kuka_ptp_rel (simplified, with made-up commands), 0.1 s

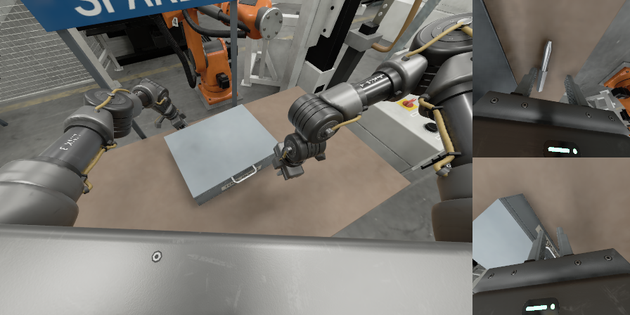R joints 99 19 -115 134 -69 -20 94, 401 -143 969, 19 6 -98, -93 -30 -20, 23. L joints 76 17 -117 29 -45 32 55, 704 288 836, 16 -30 -94, 89 46 0, 56. Torso joints 810. Base. Head 2 58. Camera 119 2 1492, 53 2 -85, 4 -100 0

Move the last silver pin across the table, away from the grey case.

R: PTP_REL {A1 -0.01, A2 0.03, A3 0.00, A4 -0.03, A5 0.01, A6 0.01, A7 -0.06}
L: PTP_REL {A1 -0.07, A2 -0.17, A3 -0.18, A4 -0.31, A5 0.09, A6 0.22, A7 0.04}
